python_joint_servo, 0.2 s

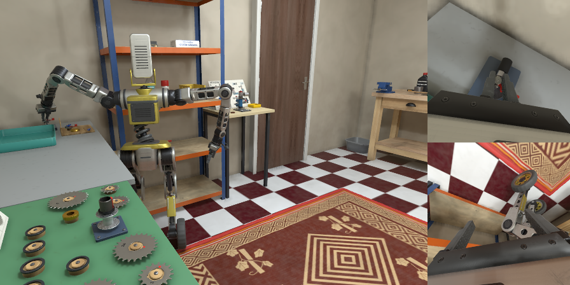R joints 57 110 -137 113 -43 10 -125, 62 -414 602, 14 32 -94, -91 41 0, 110. L joints 16 126 -61 88 -50 19 4, 301 731 903, 49 42 -77, 65 -76 0, 16. Torso joints 289. Base. Camera -1733 -201 1244, 95 -13 -28, -14 -99 -2
right.servo_j([0.995, 1.915, -2.395, 1.977, -0.758, 0.183, -2.174])
right.gripper.move(0.110)
left.servo_j([0.286, 2.205, -1.060, 1.541, -0.870, 0.330, 0.068])
left.gripper.move(0.016)
torso.move(0.289)
base.move(0.000, 0.000, 0.000)

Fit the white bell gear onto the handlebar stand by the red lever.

right.servo_j([0.994, 1.915, -2.394, 1.977, -0.758, 0.183, -2.174])
left.servo_j([0.285, 2.204, -1.061, 1.542, -0.870, 0.327, 0.069])
left.gripper.move(0.031)
